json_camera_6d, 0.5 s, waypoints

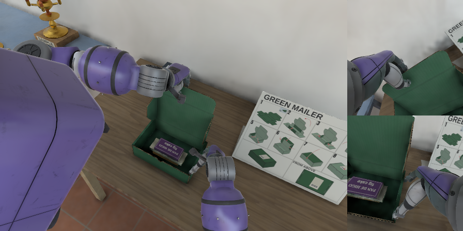R 102 170 783, -39 47 79, 60 -53 60, 96, tips 17 -13 122, 23 94 127, 6 106 125, -10 40 66. L 28 -93 723, 10 38 92, -47 83 -29, 18, tips 15 -30 124, 23 -63 125, 7 -63 125, -10 -40 66. Base. Camera 788, 6 -63 -77
{"right": {"position": [0.102, 0.170, 0.783], "rotation": [-0.703, -0.707, 0.075, 0.597, -0.530, 0.602], "gripper": 0.096, "thumb": [0.017, -0.013, 0.122], "index": [0.023, 0.094, 0.127], "middle": [0.006, 0.106, 0.125], "ring": [-0.010, 0.040, 0.066]}, "left": {"position": [0.028, -0.093, 0.723], "rotation": [0.876, 0.402, -0.264, -0.470, 0.834, -0.289], "gripper": 0.018, "thumb": [0.015, -0.030, 0.124], "index": [0.023, -0.063, 0.125], "middle": [0.007, -0.063, 0.125], "ring": [-0.010, -0.040, 0.066]}, "base": [0.000, 0.000, 0.000]}

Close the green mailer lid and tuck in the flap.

{"right": {"position": [0.100, 0.177, 0.791], "rotation": [-0.710, -0.700, 0.076, 0.600, -0.545, 0.585], "gripper": 0.084, "thumb": [0.010, -0.007, 0.123], "index": [0.024, 0.096, 0.127], "middle": [0.007, 0.107, 0.126], "ring": [-0.010, 0.040, 0.067]}, "left": {"position": [0.026, -0.088, 0.722], "rotation": [0.876, 0.407, -0.259, -0.461, 0.865, -0.200], "gripper": 0.005, "thumb": [0.015, -0.036, 0.124], "index": [0.023, -0.054, 0.125], "middle": [0.007, -0.054, 0.125], "ring": [-0.010, -0.040, 0.067]}, "base": [0.000, 0.000, 0.000]}
